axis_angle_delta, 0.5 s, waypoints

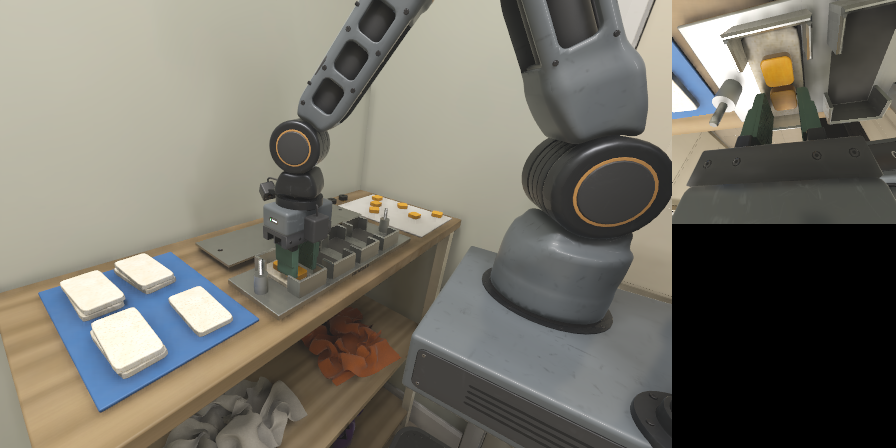R 394 140 907, 0 0 -100, -11 -99 0, 31. Base. Camera 110 482 1164, 49 -78 -38, -83 -56 7

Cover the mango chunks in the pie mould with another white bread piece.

position: 2.0 6.3 5.9; rotation: 0.47 0.05 -0.88 0.6; gripper: 6.1
base: 0.0 0.0 -0.1
